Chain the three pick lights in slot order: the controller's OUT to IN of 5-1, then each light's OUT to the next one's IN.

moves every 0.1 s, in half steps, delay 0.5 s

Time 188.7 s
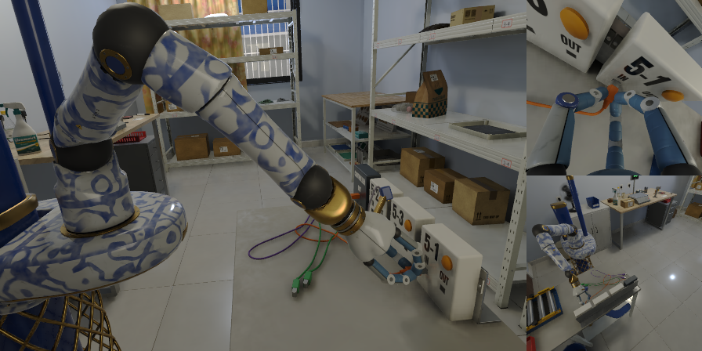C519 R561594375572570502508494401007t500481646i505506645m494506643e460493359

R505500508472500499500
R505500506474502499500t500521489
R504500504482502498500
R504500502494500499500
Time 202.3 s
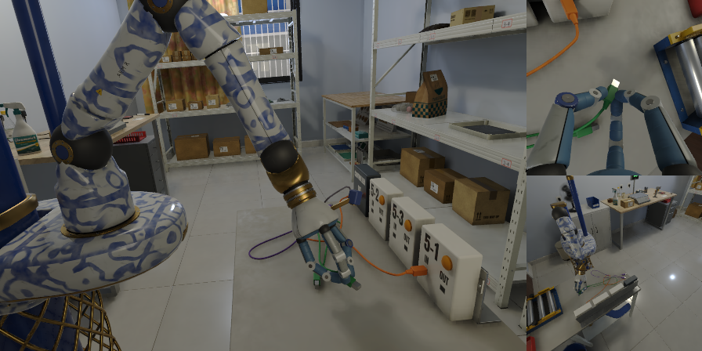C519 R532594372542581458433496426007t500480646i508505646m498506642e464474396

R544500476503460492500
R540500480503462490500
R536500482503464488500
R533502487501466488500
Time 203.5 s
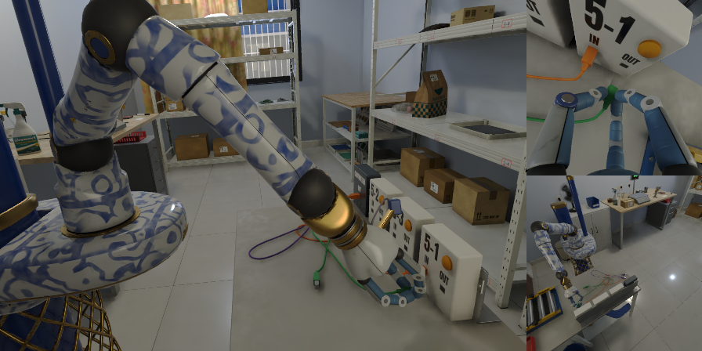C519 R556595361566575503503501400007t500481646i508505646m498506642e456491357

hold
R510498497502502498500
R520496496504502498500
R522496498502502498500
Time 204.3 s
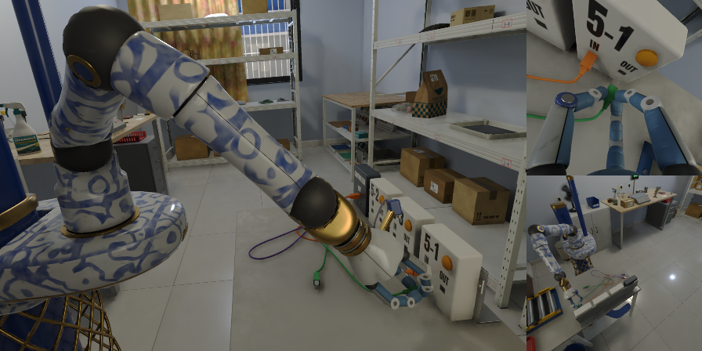C519 R559594361569572506508501400008t500480646i508506646m497506642e455494354

R510500499
R508500499i482488487m510490493
Rt500518491i480487484m512489490
Rt500520490i477486482m514488488
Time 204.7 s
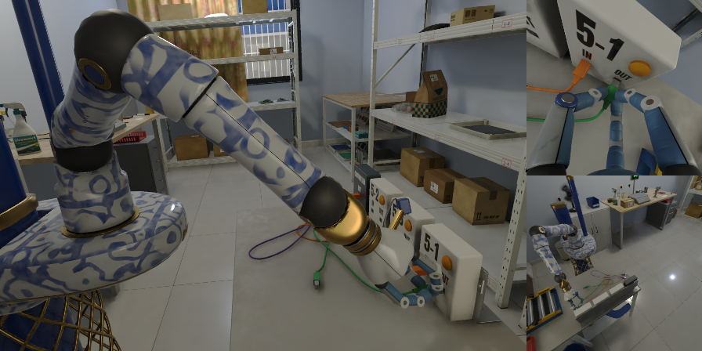C519 R562594361570572506507501400008t500480646i508506646m497506642e457495355

Rt500521489i476485481m515487487
R504502502t500524486i473483476m519485483
R508504503502500496500t500531480i466479466m526481474
R514504503501500490500t500532480i465479464m526480473
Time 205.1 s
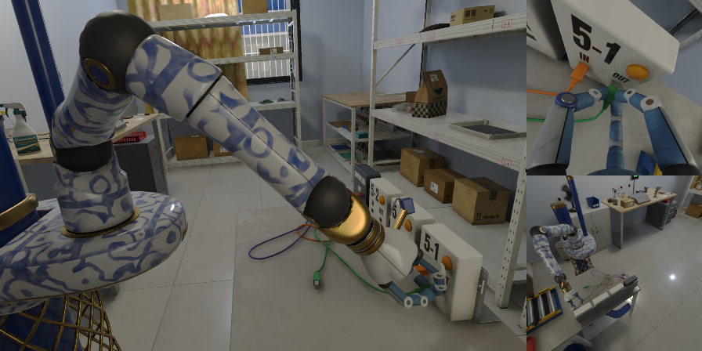C519 R562594361570572506507501400007t500480646i507505646m497506642e458495356

R520504502501500488500t500531480m527480472
R526506503501500490500
R526506503i465478464
R528506503t500531480
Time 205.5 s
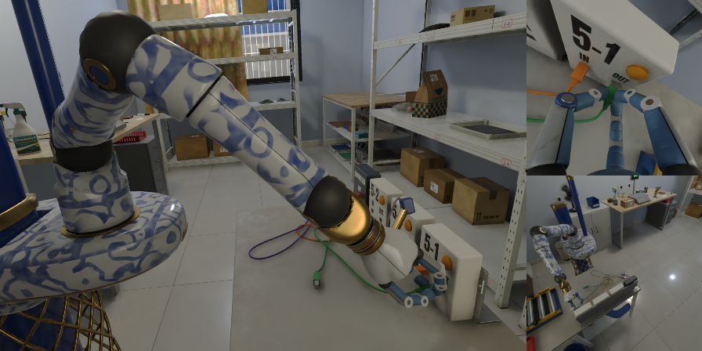C519 R563594361571570506507501400007t500482646i507506646m498506642e458496355

hold
hold
R508502501
R500500500
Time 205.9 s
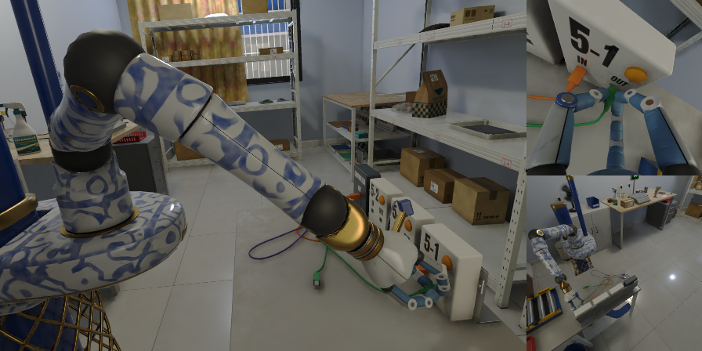C519 R564594361574567507508501400007t500482645i507506645m498507642e456501350

R498500500
hold
hold
R500500502500500500500t500529482i467478466m525480474
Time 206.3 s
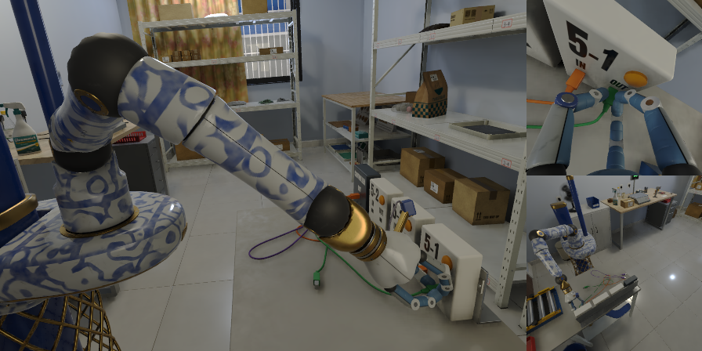C519 R565594361575566507508501400007t500482645i506506645m498507642e456501350

Rt500524486i472482475m521484480
Rt500509496i489493493m508494494
R498500502t500499500i500501500m500500501
Rt500499500i501501500m499500500
Rt500499500i501501500m498500500
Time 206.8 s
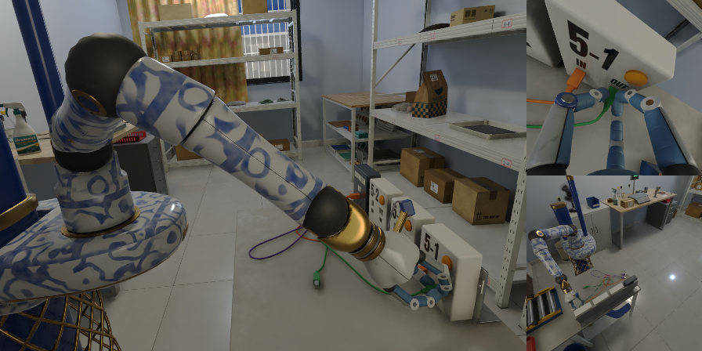C519 R565594361575566506507501400007t500482645i507506645m498507642e455501350

Rt500499500i500500499m498501500
Rt500494500i505503499m492503501
Rt500491500i510505500m484505503
Rt500494500i510504500m483504503
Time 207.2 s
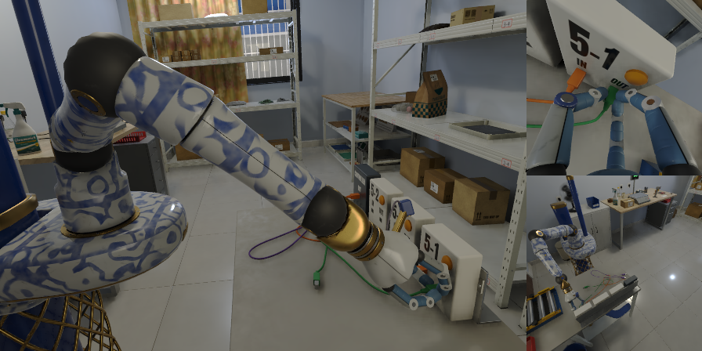C519 R565594361575566506507501400011t500480646i509508647m497508642e455501350

Rt500499501i510503501m489502503
Rt500502501i510503502
Rt500503500i510503502
Rt500502500i511503503
Ri512503503
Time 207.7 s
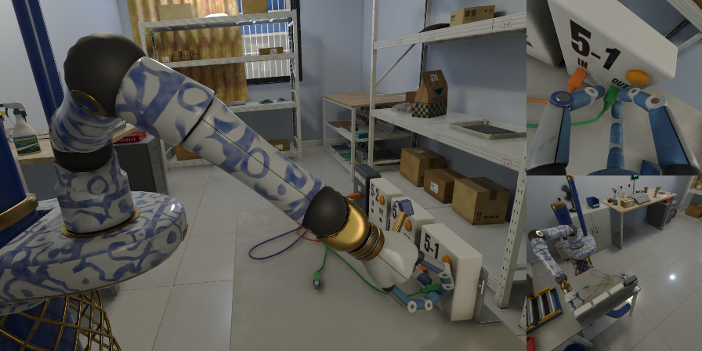C519 R564594361575566506507501400028t500472646i514511645m484512645e455501350

Ri512503503
R502498498i513503504
R500496498i514504504
R496488498i514504504
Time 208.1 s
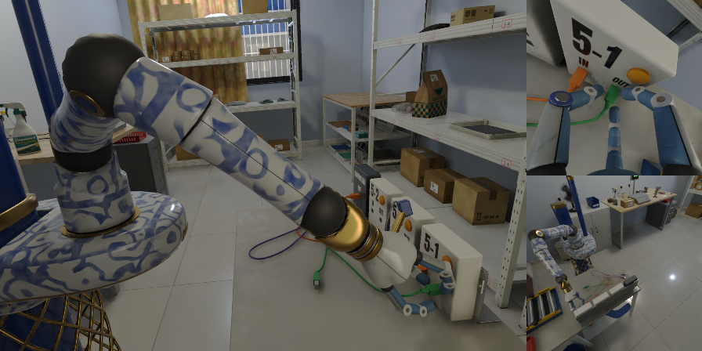C519 R564594361575566506507501400031t500475647i517511645m479513646e455501350

R492480499500502500500i514504504
R490474499502508502500
R492474501505516506500
R488470505507524509500
R485466508507532511500t500503500i497499499m502499500
R479462510507536511500t500505500i490497498m504497500
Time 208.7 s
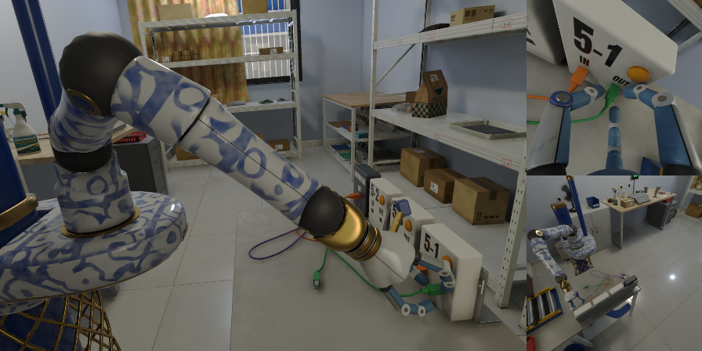C519 R563593361575566506507501400034t500475647i522513646m479513646e453499349

R475462514507536509500i489496498
R472464519509536509500i492497499e507438588
R468468521509538509500i497499499e505442592
R466472525507538507500t500505498i493497497m506497498
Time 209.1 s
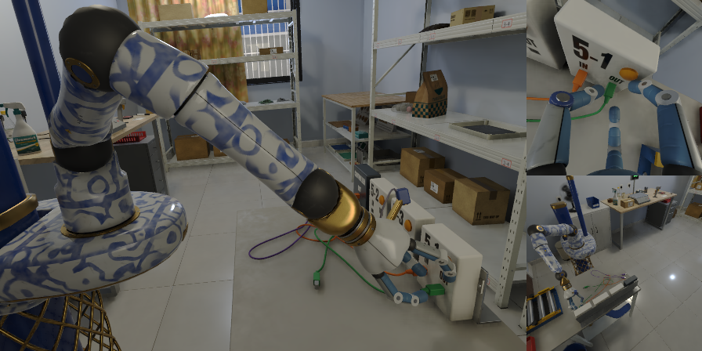C519 R561588362572569499494506400040t500475647i531515649m479513646e455488359

R467474529505536506500t500501500i497499499m500500501
R463480534507536505500t500499500i498499500
R457484536507536505500m498501501
R452488543506538503500
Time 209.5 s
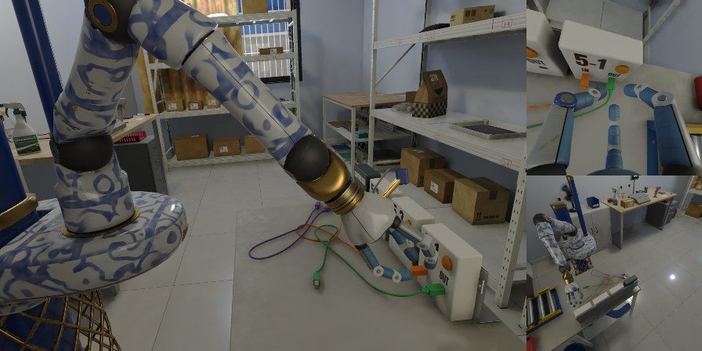C519 R555580364566574486468511406027t500480647i520511647m482510646e456475376

R452494545506538503500
R451498549508540501500
R449502551508538499500
R447508553506538499500
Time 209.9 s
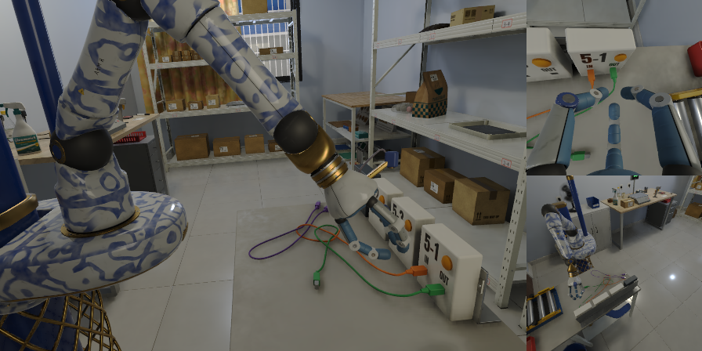C519 R547575370558577474444514418023t500481646i517510646m483510647e455467391

R449514553506538499500
R451524553508538499500
R452528549508538499500
R456534546508538499500
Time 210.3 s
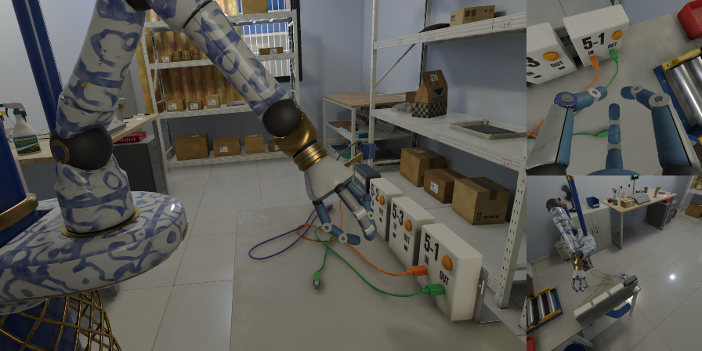C519 R537574379549579464424518437024t500480646i517510646m483510647e452463398

R462540542508538499500
R467546535508536501500
R474548527508534503500
R484546518508530503500
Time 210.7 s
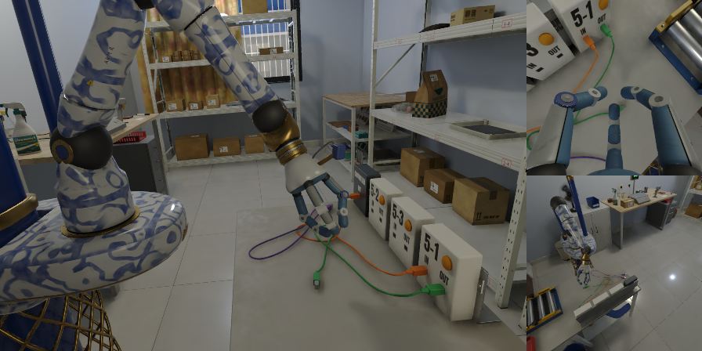C519 R526578390539581456411522461024t500480646i517510646m483510647e453463404

R489542509506526503500
R494536505504522504500
R498530500504518504500
R500518500
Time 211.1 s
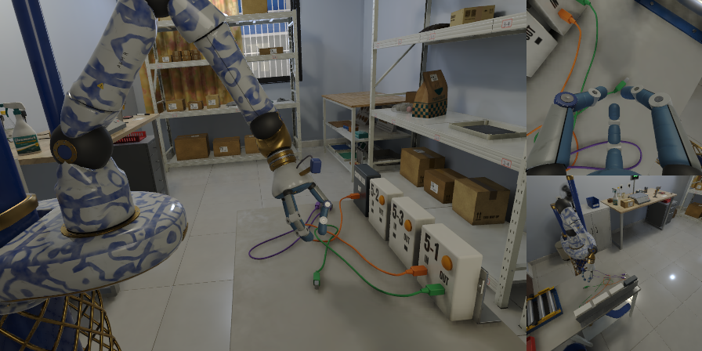C519 R518586398527583452404524487024t500480646i517510646m483510647e460468408

hold
R500500500500500500500
hold
R500498496
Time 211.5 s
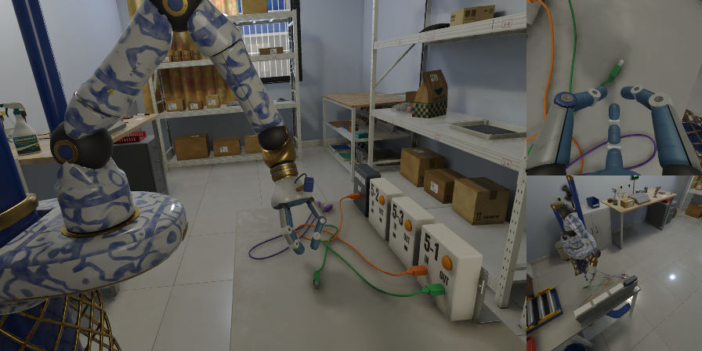C519 R515595400516586451403522506024t500480646i517510646m483510647e466474408

R498494480500504500500
R498492462500508500500
R499506452500508500500
R500520454500508500500
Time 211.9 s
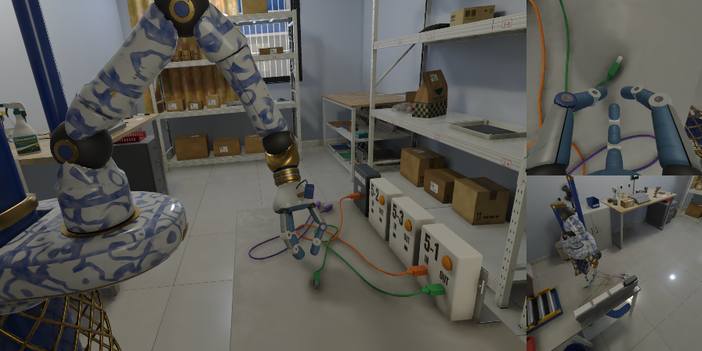C519 R515596400514586452403521509024t500480646i517510646m483510647e467475408

R499526472
R499524490
R500520500
R500516500
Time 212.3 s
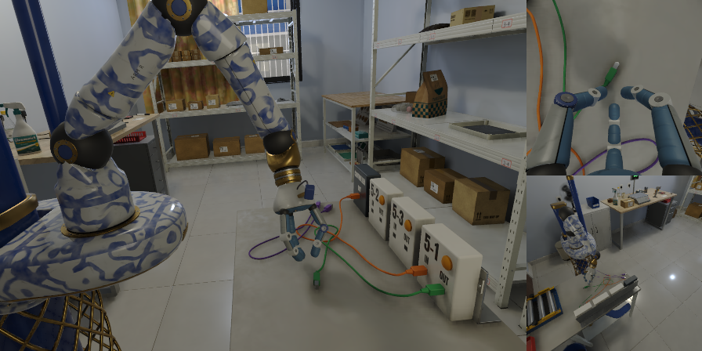C519 R515596395512586451403521512024t500480646i517510646m483510647e466474405

R506510499t500500501
R512510499500500502500
R516510498
R518512498500500504500t500496503
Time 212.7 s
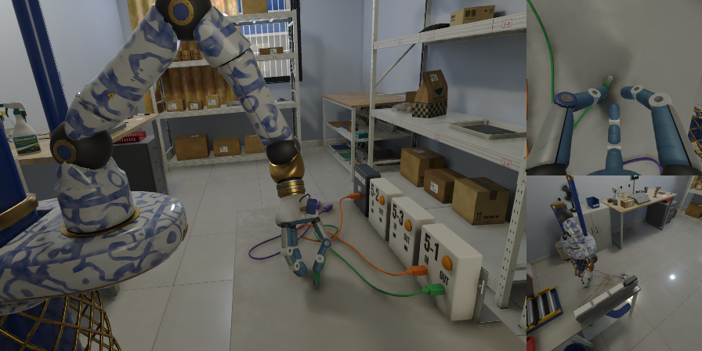C519 R515601390511587451403521515024t500480646i517510646m483510647e469477404

R518514498499500508500t500495503
R516510496497500510500i498499500m502499500
R516512496493500513500t500501500i497498501m502498501
R514512497489502513500t500502499i497498501m501498502
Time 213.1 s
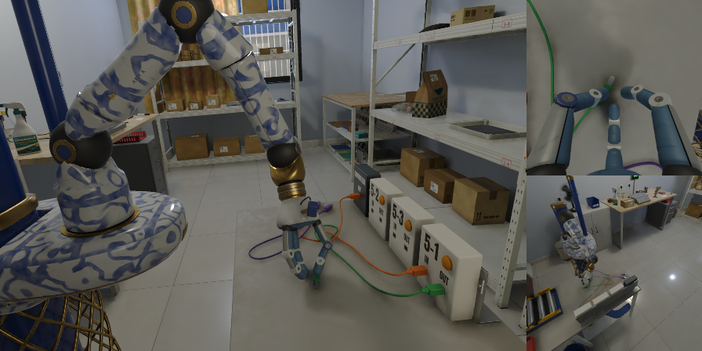C519 R516601390511586450404522515021t500484645i517510646m483510647e470478405

R510512501483504512500i496497500m500498502
R508512501477502510500i495497500m494501503
R506512501477502508500i495497500m492502503
R504512500478502506500i495497499e522538524
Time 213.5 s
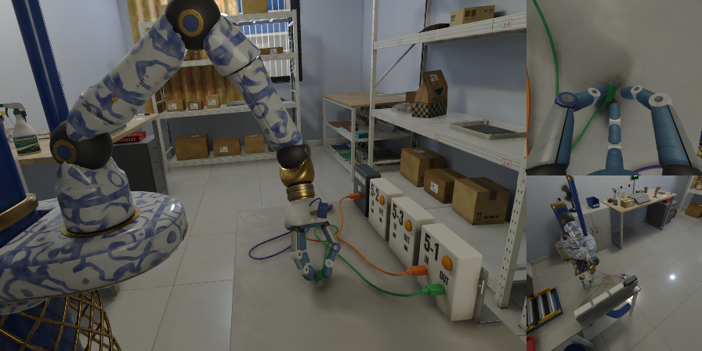C519 R520603389507586449403517515021t500478648i516510646m488508645e473483404

R502512498482502504500t500505498i496498498m495498502
R500512496486502501500t500510496i490494494m500494499
R499512494t500514494i485491490m505491496
Rt500515493i483491489m504492496
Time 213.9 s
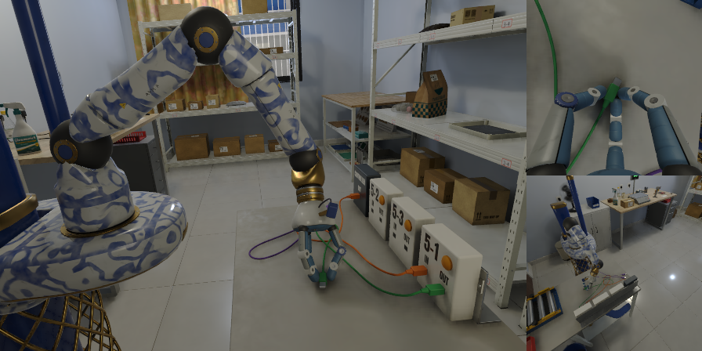C519 R522604390499579439402511515013t500478648i512507647m496507643e478490409

R501500494t500515493m503492497
R499490494
R500478496
R500468500t500513495i487492492m502493498
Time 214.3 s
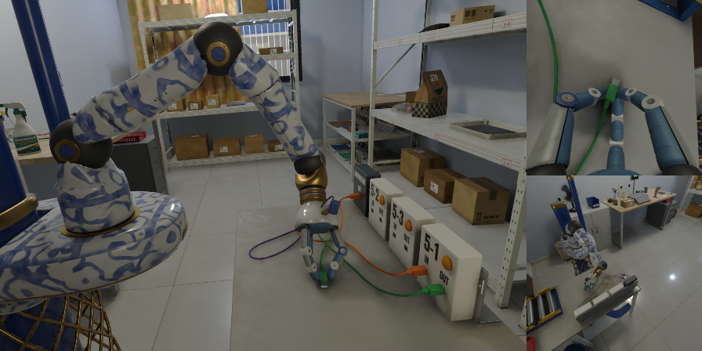C519 R522604390496573431402510516010t500480647i511505647m500506641e480494412

R500466500498500500500t500511496i488494493m500494499
R500468500
R500478500i489493493
Rm502494498
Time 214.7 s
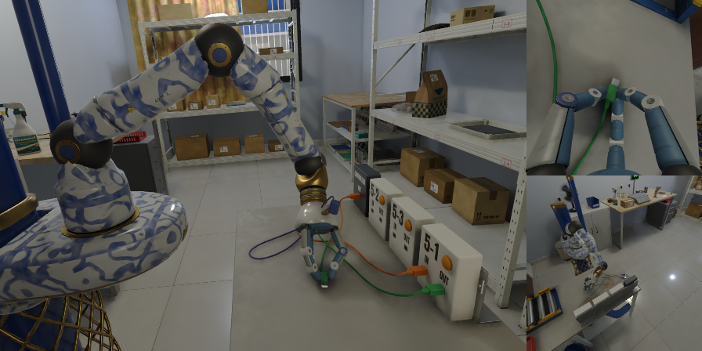C519 R522603389496572431402510516009t500480647i510505647m499506642e479492412

hold
hold
R500498502500490502500t500515493i485490490m508492494
R500494502500482504500t500517492i483488488m510491493
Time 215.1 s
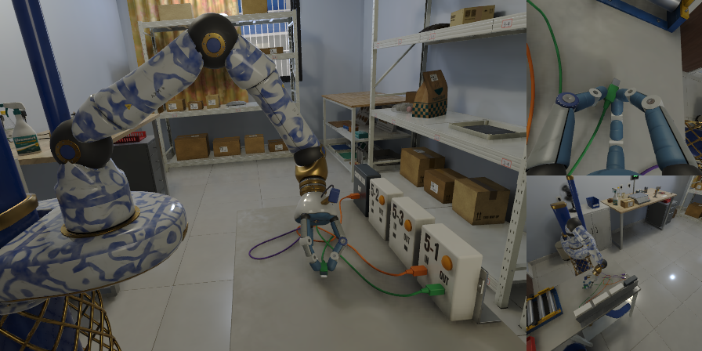C519 R522596389497572430402510515009t500480647i509506647m498506643e477488412

R501490506500474504500
R501490512500468504500t500517492i482488488m509490493
R504490518503464506500
R508490521503464506500
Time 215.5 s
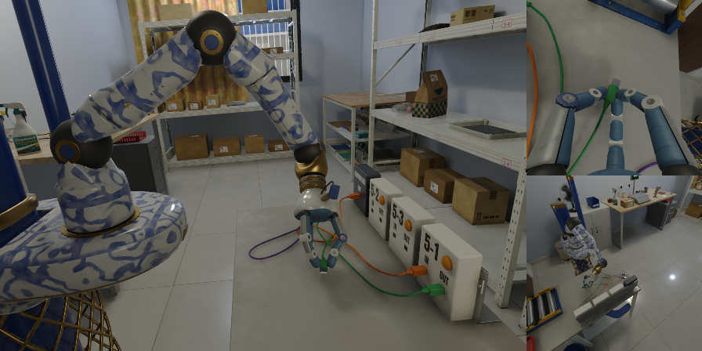C519 R522596389498571430401510513009t500480647i509506646m498506642e477487412

R510492525503464506500t500518491i481488486m510489492
R513494531502464504500t500517492i482488488m509490493
R513494535502462504500
R516494537502462504500
